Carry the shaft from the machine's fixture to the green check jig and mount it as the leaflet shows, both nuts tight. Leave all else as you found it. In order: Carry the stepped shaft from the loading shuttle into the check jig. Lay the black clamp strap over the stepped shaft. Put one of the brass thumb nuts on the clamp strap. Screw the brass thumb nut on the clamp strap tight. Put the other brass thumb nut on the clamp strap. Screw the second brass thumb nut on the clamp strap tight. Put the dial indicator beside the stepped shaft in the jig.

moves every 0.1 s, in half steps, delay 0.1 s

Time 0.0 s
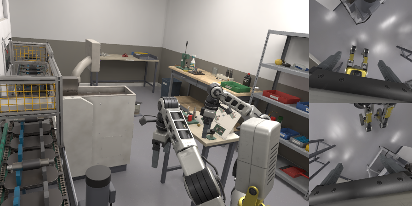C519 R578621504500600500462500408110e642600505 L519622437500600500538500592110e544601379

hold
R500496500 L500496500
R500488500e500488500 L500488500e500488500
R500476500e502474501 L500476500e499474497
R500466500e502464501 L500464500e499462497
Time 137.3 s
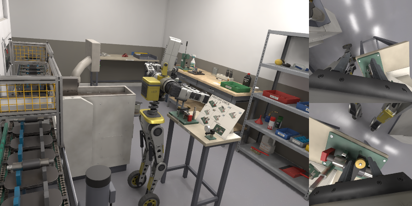C519 R583688769500600500404500527044e622637708 L565661829500600501599500490060e498611854

R500500500500402500500
R500500500500400500500
R500502500500398500500e503480502
R500500500500400500500
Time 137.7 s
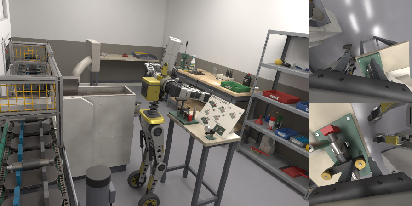C519 R584688769500600500412500453044e622633709 L565661829500600501599500490060e498611854

R500500500500400500500
R500502500500402500500
R500502500500418500500
R500500500500440500460
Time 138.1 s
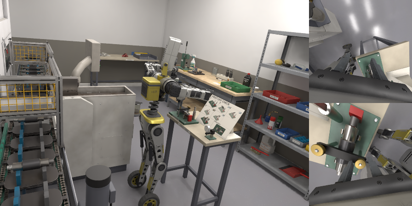C519 R584688769500600500463500407044e623631709 L565661829500600501599500490060e498611854

R500500500500466500460
R500500500500488500465
hold
R498502499
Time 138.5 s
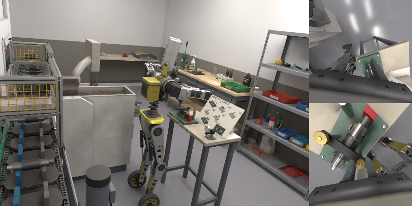C519 R584688769500600500477500403029e623630709 L565661829500600501599500490060e498611854

R498512499
R498520499500502500500
R498524499500516500500
R498522499500534500500
R498520499499554502500
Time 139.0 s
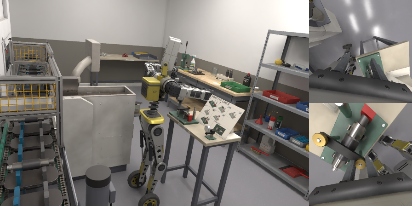C519 R584689769500600500466500406029e622631709 L565661829500600501599500490060e498611854

R498520499500570500500e498512499
R498520499500576500500
R497520501500578500500
R497520501500578500500
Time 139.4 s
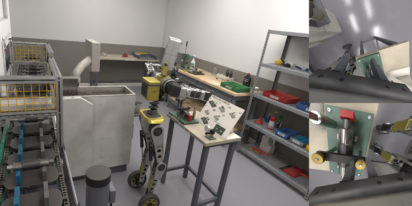C519 R584689769500600500424500435029e622632709 L565661828500600501599500490060e498611854

R498520499500578500500
R498520499500576500500
R498520499500576500500
R498518499500580500500
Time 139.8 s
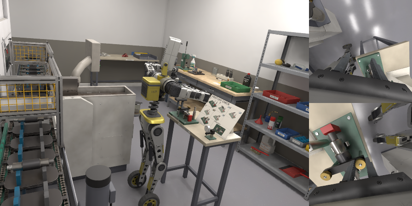C519 R584689769500600500401500483029e622635708 L565661829500600501599500490060e498611854

R498516499500580500500
R498512499500578500500
R499508502500574500500
R499502502499564502500e498506499
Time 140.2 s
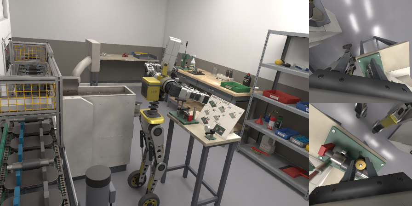C519 R583689769500600500407500537030e621639708 L565661829500600501599500490060e498611854

R499498502499550502515
R499496502500528500500
R500494500
hold
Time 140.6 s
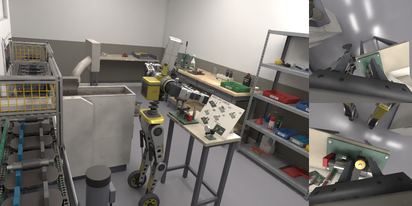C519 R583688769500600500418500557045e621639708 L565661829500600501599500490060e498611854

R500498500500502500500
hold
R500500500
hold
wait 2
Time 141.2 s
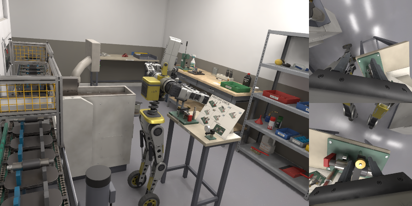C519 R583688769500600500418500558045e621639708 L565661829500600501599500490060e498611854

R500478500500480500500
R500456500500462500511
R500456500500464500500
R503468495500476500500
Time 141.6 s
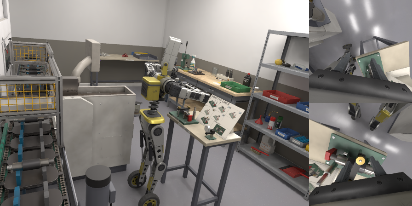C519 R583681769500600500408500540056e622634709 L565661829500600501599500490060e498611854

R517482478500492500500
R534492458500508500500
R551498433500518500500
R564500413500524500500
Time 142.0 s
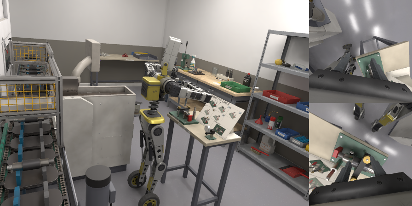C519 R590678760500600500409500542056e626633698 L565661829500600501599500490060e498611854

R571502403500528500500
R573502400500528500500
R575500401500526500500
R575500401501526498500
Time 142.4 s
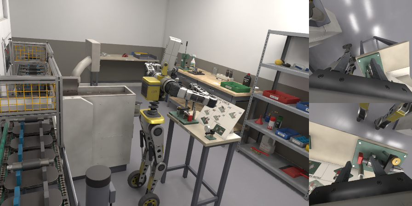C519 R606678739500600501420499560056e628633670 L565661829500600501599500490060e498611854

R575500401501528498500e475482377
R576500399498528499500
R576500399498528499500
R575500401500528500500
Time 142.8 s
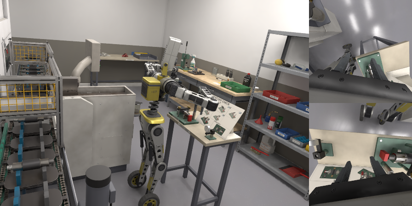C519 R623678716501600502435500576056e621630644 L565661829500600501599500490060e498611854

R575502401501526498500
R575502401499526497500
R571502403498526499500
R566504410498524499500
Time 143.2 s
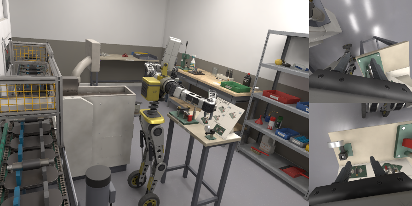C519 R639678694502600502451500587056e609627628 L565661829500600501599500490060e498611854

R553516429501520498500
R537530453501514498500
R519542476
R506546492498502499500
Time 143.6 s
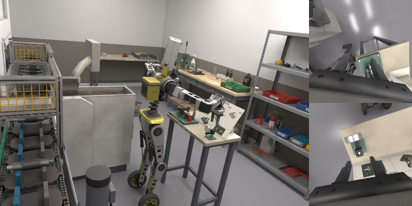C519 R647684683503600502461499592056e605627623 L565661829500600501599500490060e498611854

R500530500
R500510500
hold
hold
R497524501500494500500
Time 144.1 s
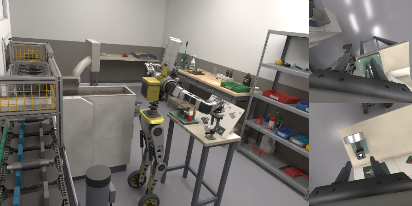C519 R647688683503600501461500592056e605628623 L565661829500600501599500490060e498611854

R496546502500490500500e500504500
R496552502500492500500
R497544501501494498500
R497540501
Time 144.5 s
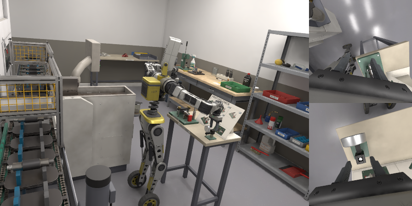C519 R647697683503600502456500590056e605630624 L565661829500600501599500490060e498611854

R500534500
R500522500
hold
hold
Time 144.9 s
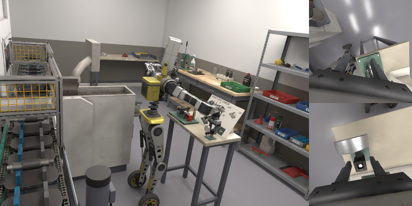C519 R647703683503600502455500589056e605631624 L565661829500600501599500490060e498611854

R500500500500500500460
R500500500500500500460
R500500500500500500460
R500500500500500500490
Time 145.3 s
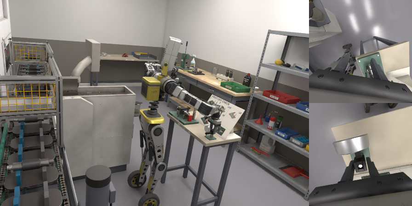C519 R647703683504600502455500589029e605631624 L565661829500600501599500490060e498611854

R500500500500500500490
R500500500500500500490
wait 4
R500474500
R500450500
R499434502
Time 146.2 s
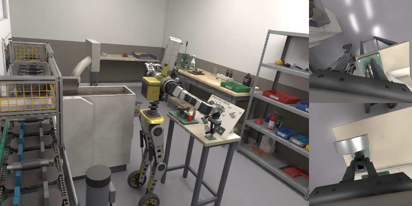C519 R647698683504600502455500589030e605630623 L565661829500600501599500490060e498611854

R497430505499500502500
R497424515
R491424530
R479436563
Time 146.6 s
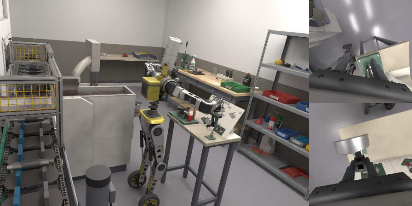C519 R646683687503600502455500589030e606627624 L565661829500600501599500490060e498611854

R469454592499500502500e552500555
R462470612e561504573
R461480618499500502500e563508589
R458484622e560506601
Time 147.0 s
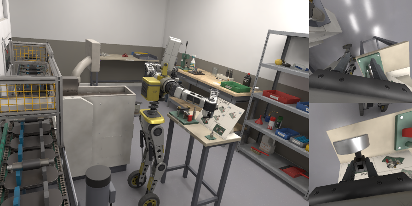C519 R638675709503600501455500589030e618628639 L565661829500600501599500490060e498611854

R458484622501500503500
R458486619
R458486619501500503500
R460484620
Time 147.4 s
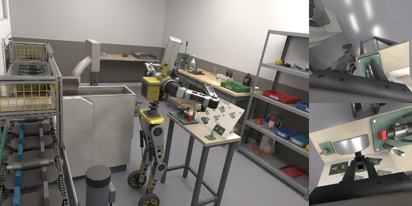C519 R629673736502600501456500590030e628629664 L565661829500600501599500490060e498611854

R461484618499500502500
R464488603
R471494582501500503500e495490582
R482506551
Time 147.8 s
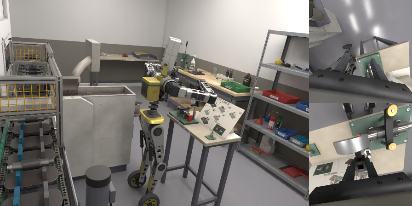C519 R621670759501600500456500590030e629628688 L565661829500600501599500490060e498611854

R493516524
R500514507
hold
hold
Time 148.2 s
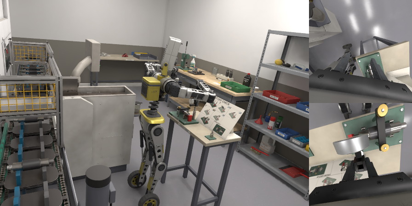C519 R620673762500600500456500590030e628629691 L565661829500600501599500490060e498611854

R498498499
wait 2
R498506499
R498514496499498502500
R498516496
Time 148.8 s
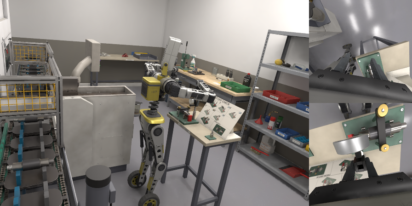C519 R620674762500600500455500590030e628630691 L565661829500600501599500490060e498611854

R498514499
R500516500
R498524499
R498528499
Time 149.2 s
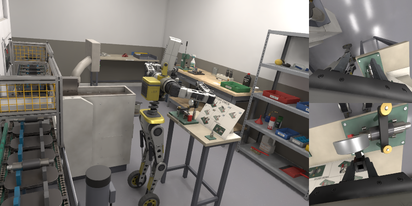C519 R620678762500600500455500589030e628632690 L565661829500600501599500490060e498611854

R498530499
R498528499
R498526499
R498520499
